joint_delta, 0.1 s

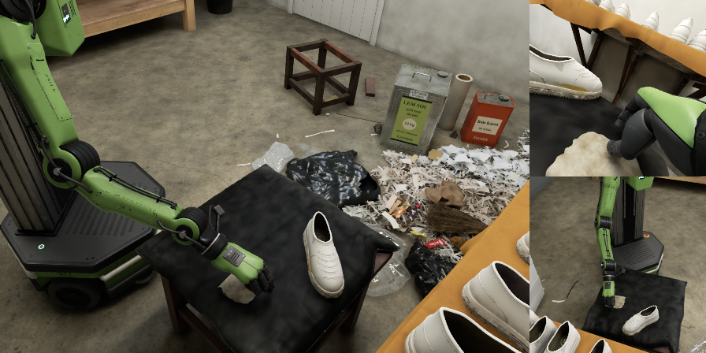R joints 18 25 55 -21 39, 610 -440 462, 37 -4 -93, 78 -53 33, 14, tips 15 27 124, 15 68 125, 7 43 74, -10 40 66. Torso joints 444. Camera 605 -990 1285, 0 75 -66, 100 2 3

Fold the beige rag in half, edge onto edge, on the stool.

R489505540463500501t500500500i500500500m500500500r500500500
